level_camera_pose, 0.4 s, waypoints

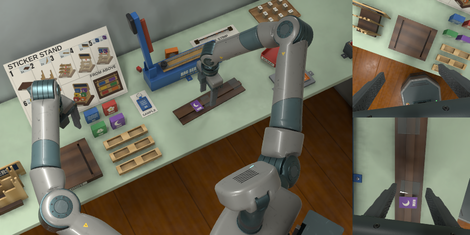R 113 1635 1191, 0 100 0, 46 0 -89, 69. L -380 1376 829, 0 100 0, 55 0 83, 128. Base. Camera 1692, -1 83 55, 100 1 0
R528909548500600500546500411069 L405844457500600500555500583128 B500500500

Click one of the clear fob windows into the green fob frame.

R527911548500600500547500412069
